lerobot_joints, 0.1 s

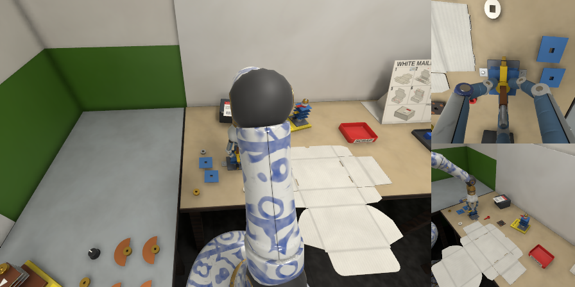R joints -3 28 -18 104 11 50 -72, 504 -88 74, -1 0 -100, 63 78 0, 22, tips 0 -19 147, 16 9 146, -16 10 146. Torso joints 487. Base. Head -15 47. Camera 17 131 691, 66 -17 -73, -26 -97 0
{"j1.pos": -3.1, "j2.pos": 28.3, "j3.pos": -18.3, "j4.pos": 103.8, "j5.pos": 11.3, "j6.pos": 50.3, "j7.pos": -71.5, "grip.pos": 15, "thumb_x.pos": 0.0, "thumb_y.pos": -19.1, "thumb_z.pos": 146.7, "index_x.pos": 16.1, "index_y.pos": 9.3, "index_z.pos": 146.3, "middle_x.pos": -15.8, "middle_y.pos": 9.6, "middle_z.pos": 146.1, "t1.pos": 486.9, "forward.pos": 0.0, "left.pos": 0.0, "turn_left.pos": 0.0, "pan.pos": -14.8, "tilt.pos": 47.1}

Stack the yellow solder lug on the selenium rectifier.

{"j1.pos": -3.0, "j2.pos": 28.6, "j3.pos": -18.1, "j4.pos": 104.0, "j5.pos": 11.4, "j6.pos": 49.6, "j7.pos": -71.7, "grip.pos": 16, "thumb_x.pos": 0.0, "thumb_y.pos": -20.3, "thumb_z.pos": 146.6, "index_x.pos": 17.1, "index_y.pos": 9.9, "index_z.pos": 146.3, "middle_x.pos": -17.1, "middle_y.pos": 10.2, "middle_z.pos": 146.1, "t1.pos": 486.9, "forward.pos": 0.0, "left.pos": 0.0, "turn_left.pos": 0.0, "pan.pos": -14.8, "tilt.pos": 47.1}
